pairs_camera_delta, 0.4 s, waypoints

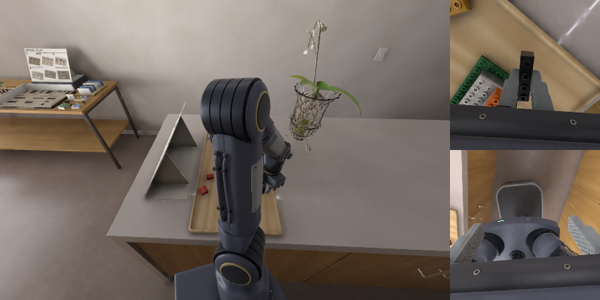R 404 210 116, 0 72 69, 24 67 -70, 110. L 164 157 704, 1 72 69, 51 59 -62, 14. Base. Head 76 44. Camera 678, 0 -72 -70

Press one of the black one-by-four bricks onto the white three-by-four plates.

R: position x=-1 y=-1 z=+1 rotation rx=+0.0 ry=+0.1 rz=-0.1 | L: position x=-74 y=-38 z=+11 rotation rx=+0.4 ry=+18.8 rz=+18.5 grip=-14 | base forward=+0 left=+0 turn_left=+0.0
